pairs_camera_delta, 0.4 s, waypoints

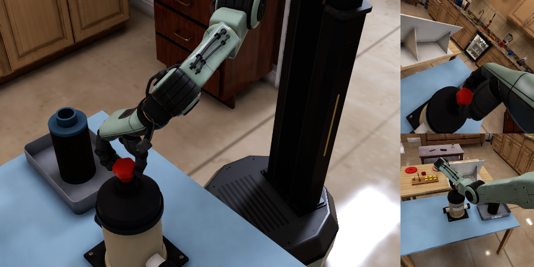R -163 68 1124, -1 74 67, -88 -32 34, 41, tips 16 24 149, 31 85 150, 7 85 150, -13 52 67. Camera 1155, 1 -74 -67

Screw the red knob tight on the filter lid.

position x=+0 y=+1 z=-2 rotation rx=+0.2 ry=+3.0 rz=+2.9 grip=+5 thumb thumb_x=+2 thumb_y=-3 thumb_z=+0 index index_x=-1 index_y=+4 index_z=+0 middle middle_x=-1 middle_y=+3 middle_z=+0 ring ring_x=+0 ring_y=+0 ring_z=+0
